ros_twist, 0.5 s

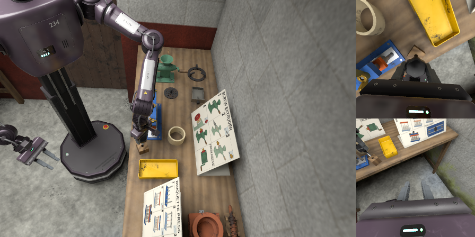R 355 -266 216, 66 27 -71, 38 -93 0, 31. L 495 117 135, 1 0 -100, 13 -99 0, 51. Base. Camera 906 -224 1162, -30 47 -83, 73 67 12

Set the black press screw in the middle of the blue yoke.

right_twist: {linear: {x: 0.000, y: 0.000, z: 0.000}, angular: {x: 0.00, y: 0.00, z: 0.00}}
right_gripper: {position: 0.031}
left_twist: {linear: {x: -0.043, y: 0.077, z: 0.200}, angular: {x: 0.00, y: 0.00, z: 0.39}}
left_gripper: {position: 0.042}
cmd_vel: {linear: {x: 0.000, y: 0.000}, angular: {z: 0.000}}
